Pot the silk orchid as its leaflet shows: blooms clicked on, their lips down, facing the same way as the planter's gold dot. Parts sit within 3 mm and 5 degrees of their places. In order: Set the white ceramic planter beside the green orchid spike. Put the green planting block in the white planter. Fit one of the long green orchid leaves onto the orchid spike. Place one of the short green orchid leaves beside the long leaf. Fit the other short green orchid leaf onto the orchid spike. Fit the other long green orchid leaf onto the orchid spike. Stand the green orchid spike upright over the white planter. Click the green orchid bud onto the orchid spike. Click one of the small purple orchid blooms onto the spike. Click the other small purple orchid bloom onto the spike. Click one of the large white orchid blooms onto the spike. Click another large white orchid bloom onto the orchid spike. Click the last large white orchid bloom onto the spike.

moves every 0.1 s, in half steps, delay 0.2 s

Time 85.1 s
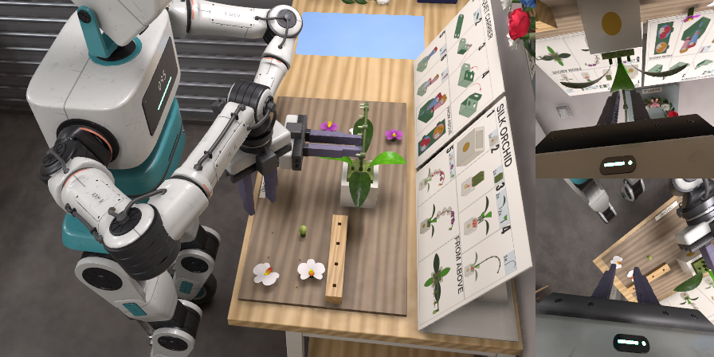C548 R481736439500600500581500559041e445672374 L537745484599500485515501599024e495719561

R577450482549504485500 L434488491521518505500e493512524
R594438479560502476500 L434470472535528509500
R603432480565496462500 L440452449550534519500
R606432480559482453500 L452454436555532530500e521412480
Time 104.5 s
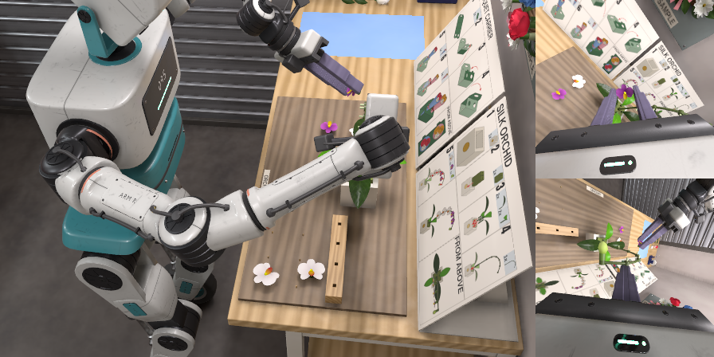C548 R537699451512564576510423563000e460683385 L532721503577562489540438433039e483672588

L455446399558532462500
L454448396551528467500
R497500501 L453454395545524473500
L460458395537520477500
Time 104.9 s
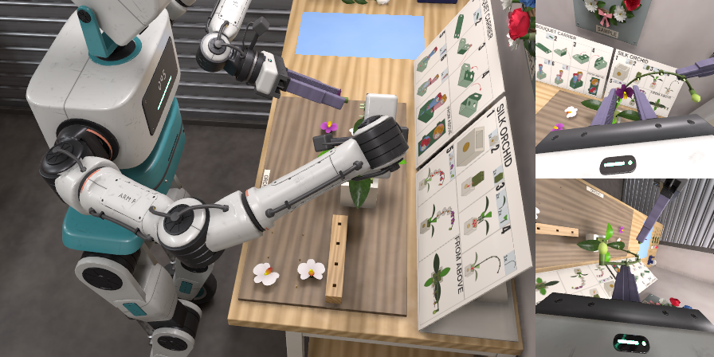C548 R536699451512564576510423563000e460683385 L522708481591539490504467406039e485657557

L472460396532516481500
L496468413525512485500
L526480438517510490500
R499500502 L541490465509508494500
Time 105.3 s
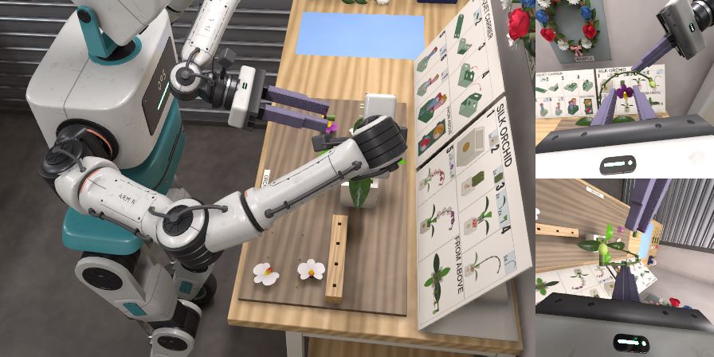C548 R536699451512564576510423563000e460683385 L515699458596527487488496401039e477650532

L541498487502504497500
L527500496
hold
L503500499
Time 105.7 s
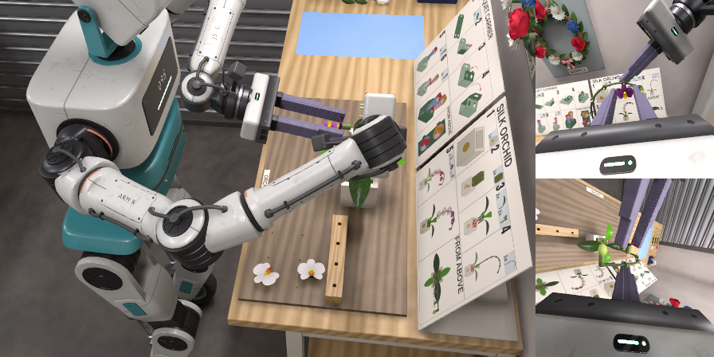C548 R536699452512564576510423563000e460683384 L522697452596523486485503401039e476650527

Le494494501
hold
hold
L504500501
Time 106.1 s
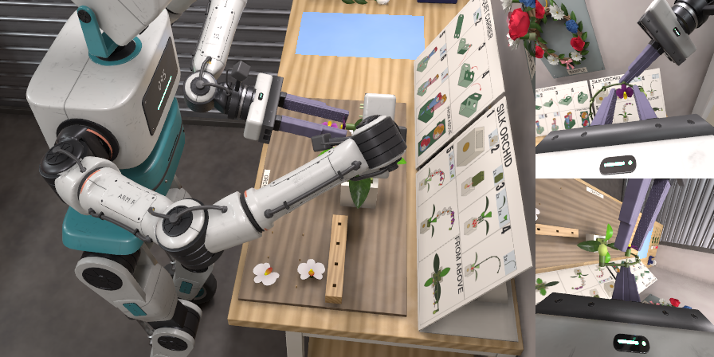C548 R536699451512564576510423563000e460683384 L523697452596523485484502401039e476650528

L509500501497500501500
L509500501
L510500500
L510500500
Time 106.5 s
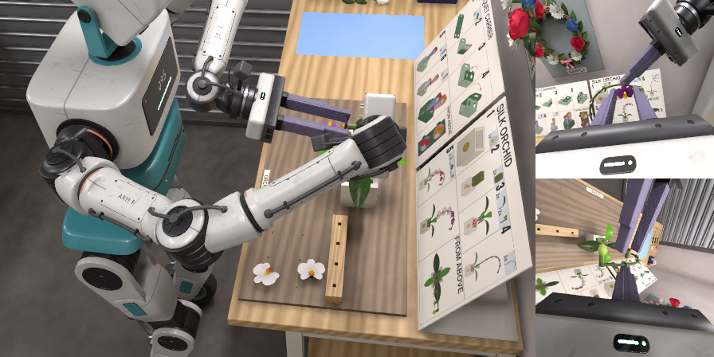C548 R536699451512564576510423563000e460683384 L524697452596523485484501401039e476650528

L508500498
L506502499
hold
L500500500500500500496
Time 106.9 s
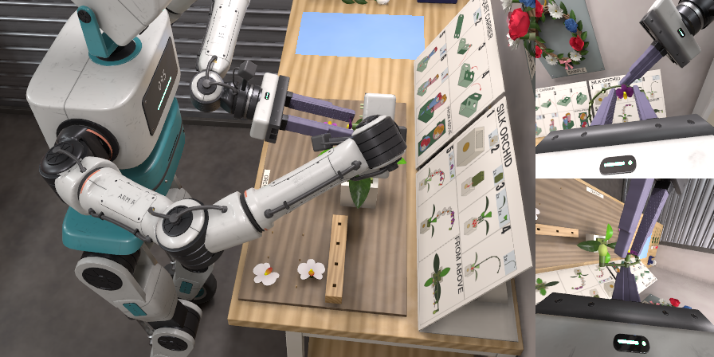C548 R536699451512564576510423563000e460683384 L526697451596523485484501401040e477651528

L500500500500498500509
hold
L500500500500500500509
hold
